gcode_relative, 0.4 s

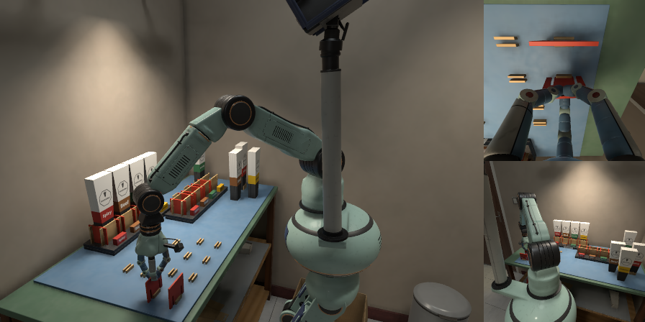R 411 414 78, 0 0 -100, 50 87 0, 1, tips 0 -9 145, 6 1 143, -9 6 147. Base. Camera -100 1114 693, 31 -91 -29, -95 -32 1

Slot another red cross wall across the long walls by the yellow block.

G91 G1 X0.7 Y-2.5 Z24.9 A0.0 B0.0 C-0.6 S19.6
M100 (thumb) 0.0 2.2 -1.4
M100 (index) -1.3 2.5 0.9
M100 (middle) 0.8 -1.4 -2.1
